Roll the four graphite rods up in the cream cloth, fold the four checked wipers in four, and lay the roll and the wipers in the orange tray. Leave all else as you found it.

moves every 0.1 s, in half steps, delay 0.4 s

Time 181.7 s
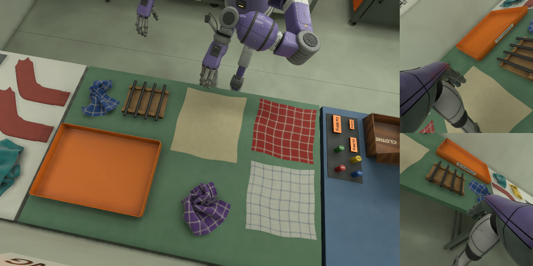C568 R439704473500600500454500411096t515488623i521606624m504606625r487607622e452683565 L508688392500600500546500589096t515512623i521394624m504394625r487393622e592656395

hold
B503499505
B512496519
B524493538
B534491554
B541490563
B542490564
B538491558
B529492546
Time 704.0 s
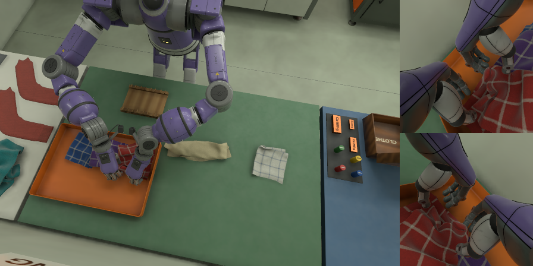C568 R415730302501600503520503402032t515523624i521570625m504570625r488571621e364677385 L436730298501600503554497584033t515477624i521429626m504430626r487429622e516666349

R489466516 L502464514
R495488507
L500498500
hold
Rt500499500i500501500m500501500
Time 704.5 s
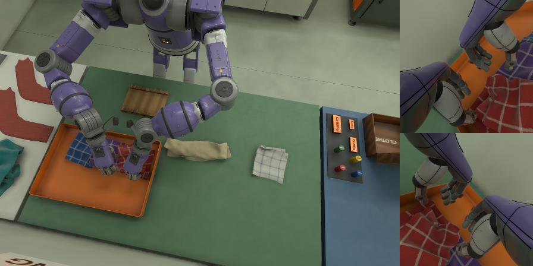C568 R412718307501600503519503402032t515523624i521570625m504570625r488571621e359671387 L437718302501600503554497584033t515477624i521429626m504430626r487429622e520660349

R502500501t500494500i500506500m500506500r500506500 L504498501
R503500502t500488500i500512500m500512500r500512500 L511494498
R505502503t500487500i500513500m500513500r500513500 L522490496
R508502506499498502500 L532488496497500500500e528486505
R513504509 L542484495
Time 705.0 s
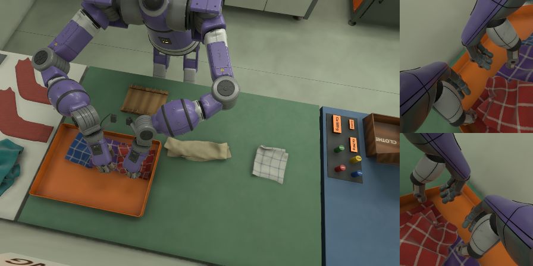C568 R412717307501600503519503402035t515522624i521572625m504572625r488572622e359671387 L437718302501600503554497584033t515477624i521429626m504430626r487429622e520660349

R519504511499496502500 L549480496497500500500
R524508512499494502500 L555480495
R526508511499494502500 L558480494497500500500
R528512512500494500500 L559482495
R530512513498492499500 L558484497
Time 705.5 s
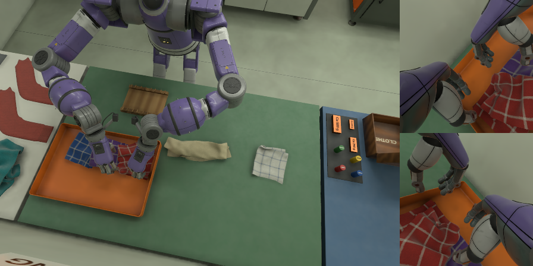C568 R414718308500600503521503402060t515509624i521585625m504585625r488585622e359671387 L444714301500600501554499584033t515477624i521429626m504430626r487429622e528657351

R537516516498490499500 L558486497
R546520518498488499500 L562486499e546488522
R549528517498486499500 L564488499e548488526
R546532515497486500500 L559490500e542490524
R534536511 L546494500
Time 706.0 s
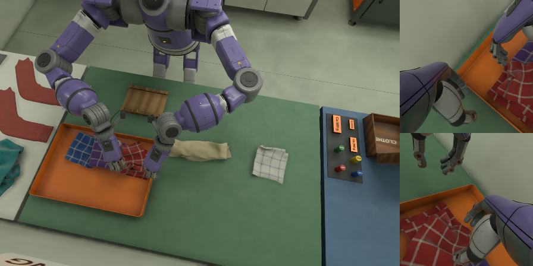C568 R421720311500600502527502404061t515509624i521585625m504585625r488585622e361674387 L459710300500600500554500584033t515477624i521429626m504430626r487429622e541656356

R515538506500496500500 L530500502
R503534502 L517500500
R500528500 L511500498
R500518500 L506500499
L503500500
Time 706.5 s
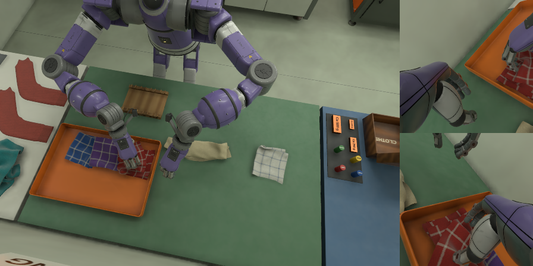C568 R432729315499600500536500407061t515509624i521585625m504585625r488585622e365679386 L474707300500600500554500584033t515477624i521429626m504430626r487429622e551654361

hold
hold
hold
hold
R500502500
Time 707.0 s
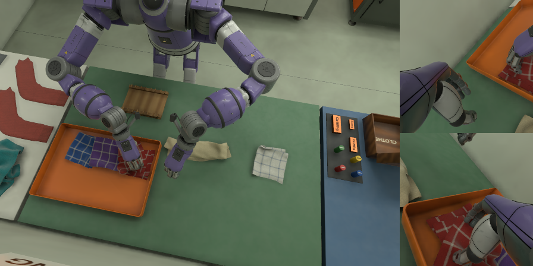C568 R432733315500600500536500407061t515509624i521585625m504585625r488585622e366681386 L476707300500600500554500584033t515477624i521429626m504430626r487429622e552654362

R500506500
R500508500
R500508500
R500508500
R499510502
R497510500
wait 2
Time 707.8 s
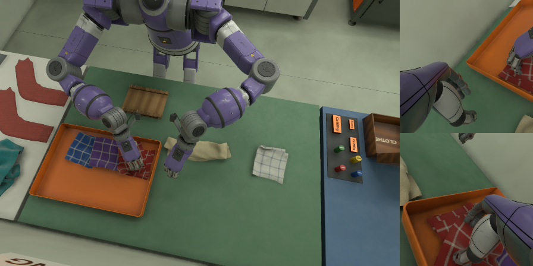C568 R432735315500600500537500407061t515509624i521585625m504585625r488585621e366682386 L476707300500600500554500584033t515477624i521429626m504430626r487429622e551654362

R499510502
Rm501500501
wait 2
R498508499503502500500t501497500i500503500m500503500r499503500
R501508496503508500500t501496500i500504500m500504500r499504500
R503510492502512501500i500505500m500505500r499504500
R505508489502514501500t501497500r500503500
R504508488502516501500t501498500i500504501m500505501
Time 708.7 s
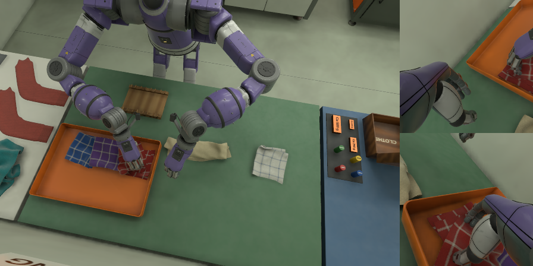C568 R432735315500600499536500407061t515508624i521585625m504585625r488586621e366682387 L476707300500600500554500584033t515477624i521429626m504430626r487429622e551654362

R505508486500516500500
R505508486502514501500t501501500r500499500
R505510486503514500500t501503500m500501500r500497500
R505510486503516500500t501508501i500500499m500498500r500493500
R504508488502516501500t501512501i500497500m500497500
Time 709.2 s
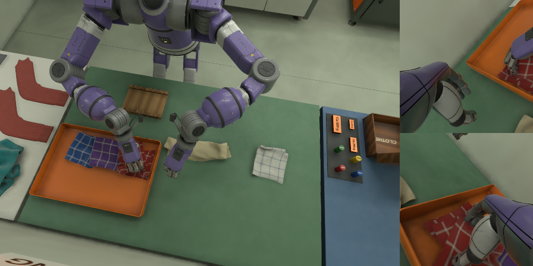C568 R433735312500600499525499403070t514503624i521588626m504588625r487591621e369683385 L476707300500600500554500584033t515477624i521429626m504430626r487429622e551654362

R504508488502514501500t501511500i500498500m500497500r500495500
R501508491502510501500t501508500r500496500
Rm500498500r500495500
Rt500503500i500500499m500497500r500494500
hold
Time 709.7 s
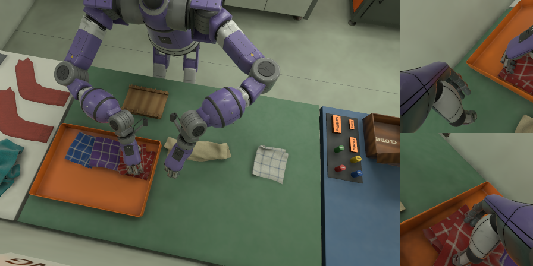C568 R435735309500600500513500401059t515510625i521582626m504584625r487584621e374684383 L476707300500600500554500584033t515477624i521429626m504430626r487429622e551654362

Rt500502500r500496500
hold
hold
Rm500499500
R498506499t500504499i500500501m500498500
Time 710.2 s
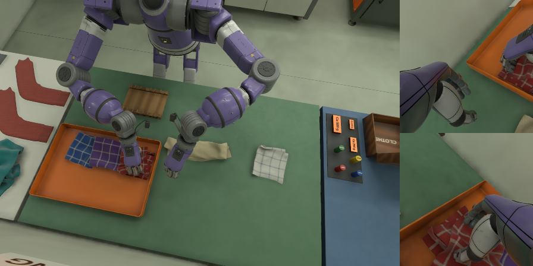C568 R435735309500600500511500401054t515512625i521581625m504580625r487577622e374685382 L476707300500600500554500584033t515477624i521429626m504430626r487429622e551654362

R498496499t501509499i500497500m500497500
R498484499t501513499i499495500m500496500r500498500
R497470498t501511499i499494500m500496500r500497500
R494458498t500509499i500494500m500495500r500496500
R484450501501498498500t500507499i500494499m500494499r500495500
R471446507t500506499i500494499m500495499r500495500
R459452510500496500500t499496502i500499501m499499501r500498500
R470474508t499494502i500502501m499502501r500497500
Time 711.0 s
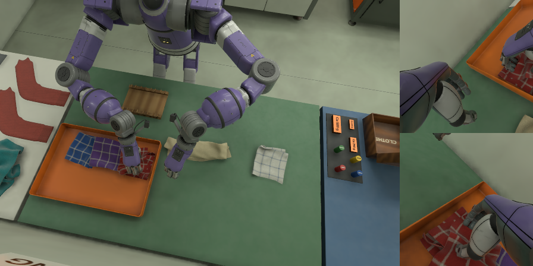C568 R434730309500600500511500401034t516526623i521574625m505575625r487574622e373682382 L476707299500600500554500584033t515477624i521429626m504430626r487429622e551654362

Rt500500501i500499500m500500501r500499500
Rt500499500i500497500m500497500
R500500500t500504499i500497500m500498500r500499500 Lt500499501i500503500m500502500r500502500
R494498501t500499500i500498500m500497500 L493500503500504500500t500499500m500501499r500504500
R488494504t500503500m500499500 L487500508500508500500t500494499i500505499m500502499
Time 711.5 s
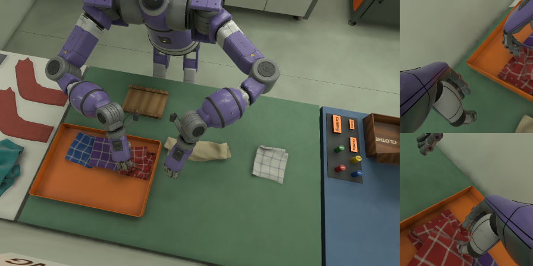C568 R428721310500600500513500401031t515525624i521571625m504572625r487569622e367678384 L476707300500600500554500584033t515477624i521429626m504430626r487429622e551654362

R478490507500498500500t500499500 L475500514498514499500t500496500i500502500m500503500
R470486508t500499500m500499500 L467502519498518499500t500496499i500503499m500501500
R460482511500498500500 L458506525498524499500t500502500i500499500
R456482513500498500500 L453508528500528497500t500499500i500501500
R454482517500496500500 L448510532500530497500t500495500i500503500m500502500
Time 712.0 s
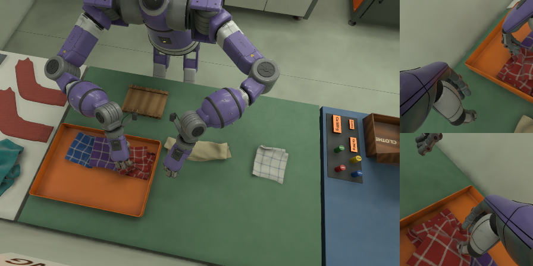C568 R426720311500600501513501401025t515528624i521568625m504568625r487568622e365678385 L474707300500600500557500582026t515474624i521434625m504431625r487433622e551654361

R454482517500496500500 L449512531497530498500t501490498i500506499m500503500
R457482516500496500500 L449514531497530498500t500501500i500499500m500501500e476502486
R457484516500496500500 L451514529497530498500t499505501
R459486517500496500500 L452514527497530498500
R457486519500496500500e471482531 L451518529498530499500
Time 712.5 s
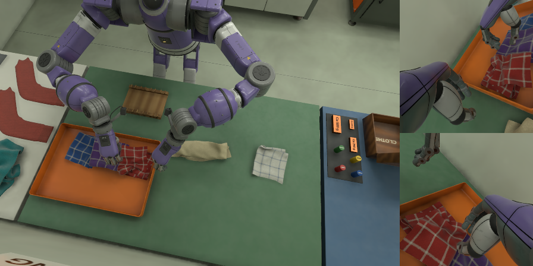C568 R414715315500600500516500401026t515526624i521568625m504567625r487568622e357675391 L461709308502600497577500564017t516468623i521437625m504434625r487433622e546656358

R457488519500496500500e469480534 L449520531496530499500i500499500
R456490521500496500500 L449520531494532498500
R458492525501494498500 L448524532493534500500
R457490526501494498500 L448528532493534500500
R461492524500496500500 L452532530492532501500
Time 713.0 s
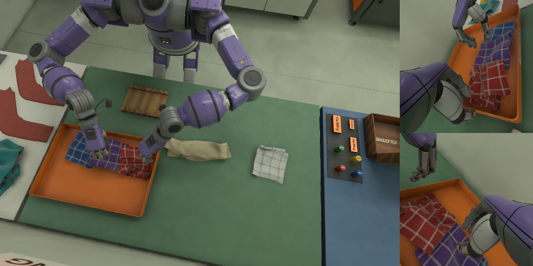C568 R404711319500600500519500402026t515526624i521568625m504567625r487568622e349671400 L449713315503600494590500544024t515472624i521434625m504434625r487433622e538657355

R467494523500496500500 L457536526493526503500
R477496518 L473542518496516502500
R484496513 L485548511e484520499
R490496508 L494548505500502500500
R494498505 L496544502
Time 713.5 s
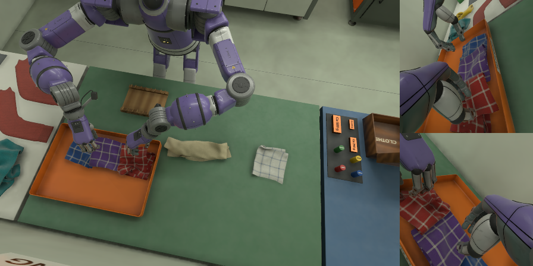C568 R393709325500600499524499403026t515526624i521568625m504567625r487568622e342668409 L435721323500599486599502514024t515473624i521434625m504434625r487433622e530662352

L499538502
R499500502 L499530502
L500516500
hold
hold
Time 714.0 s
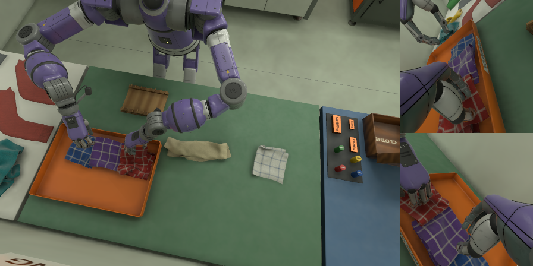C568 R390708328500600500524500403026t515526624i521568625m504567625r487568622e341667412 L433732325499599486599502511024t515473624i521434625m504434625r487433622e527668352

L500500500
L500502500
L500504500
L500506500
L501508498
L501508498m500500501
L501508498
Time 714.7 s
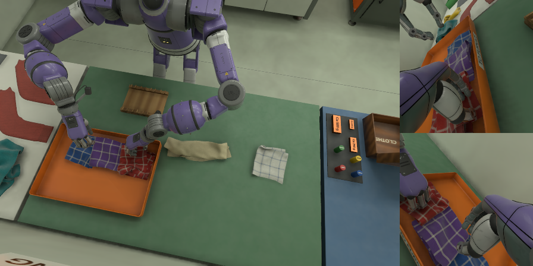C568 R390708328500600500524500403026t515526624i521568625m504567625r487568622e341667412 L433735325499599486599502511024t515473624i521434625m504434625r487433622e527669352

hold
hold
Li500499501m500499500
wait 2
Lm500498501
Lt500494500i500504500m500504500r500505500
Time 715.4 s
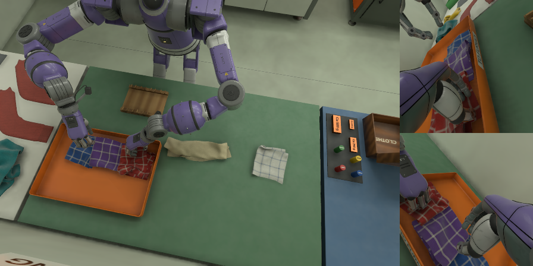C568 R390708328500600500524500403026t515526624i521568625m504567625r487568622e341667412 L433735325498599486599503511024t515473624i521435625m504434625r487433622e526670353

L503508500500500500500i500505500
L503508500499500502500i500505500m500505500r500505500
Lt500495500i500506500m500505500r500505500
Lt500495500i500501500m500505500r500505500
Lt500495500i500501499m500505500r500505500
Lt500495500m500505500r500505500
Lt500495500m500505500r500505500
Lt500494500m500506500r500506500
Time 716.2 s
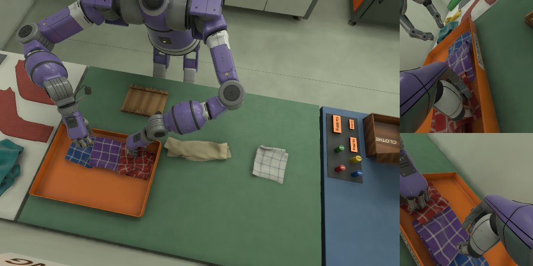C568 R390708328500600500524500403026t515526624i521568625m504567625r487568622e341667412 L432735325497599485599505510013t515466625i521437626m504440625r487440622e527670353

L503506500t500492500i500501500m500506500r500506500
Lt500492499m500506500r500506500
Lm500501499r500500499
Lt500489497i500507499m500504499r500501500
Lt501487496i500509498m500504498
